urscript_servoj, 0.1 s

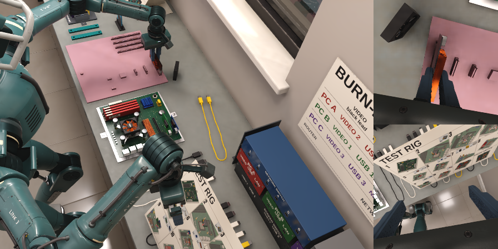R joints 120 66 -86 90 98 -112 28, 447 -401 362, 17 -1 -98, -4 -100 0, 110. L joints 87 44 -97 62 92 -81 -63, 576 363 67, 0 0 -100, -99 -17 0, 13. Torso joints 326. Base. Camera 296 -757 1170, 23 55 -80, 96 -25 11
servoj([2.0962, 1.1461, -1.5061, 1.5661, 1.7127, -1.9570, 0.4849]) # right
rq_move(0) # right
servoj([1.5261, 0.7727, -1.6985, 1.0773, 1.6141, -1.4126, -1.0944]) # left
rq_move(226) # left
set_torso([0.326])
set_base([0.000, 0.000, 0.0000])

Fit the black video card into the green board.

servoj([2.0933, 1.1494, -1.5070, 1.5703, 1.7120, -1.9532, 0.4852]) # right
servoj([1.5644, 0.7696, -1.6902, 1.1560, 1.6168, -1.4551, -1.0141]) # left
rq_move(254) # left
set_torso([0.327])
